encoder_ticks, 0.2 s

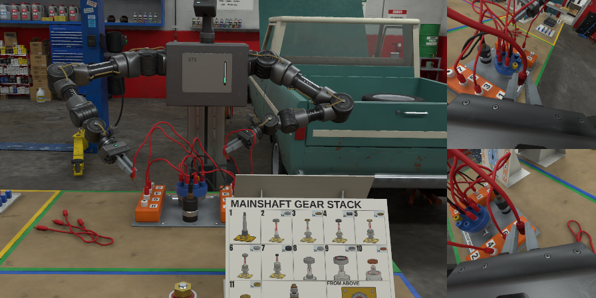R joints 77 63 -108 104 -13 7 -114, 549 -273 183, 42 67 -61, 86 -50 3, 15. L joints 46 57 -92 139 -5 -23 -128, 342 82 210, 30 -85 -44, -94 -35 4, 15. Torso joints 923. Base. Camera 2130 -23 697, -96 5 -26, 4 100 2
2923,2763,814,3234,1900,2125,749,15,2571,2693,1000,3626,1992,1781,594,15,923,0,0,2048

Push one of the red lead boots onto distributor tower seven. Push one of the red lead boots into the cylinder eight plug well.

2884,2736,799,3190,1979,2153,749,0,2538,2561,995,3589,2032,1654,546,0,922,0,0,2048
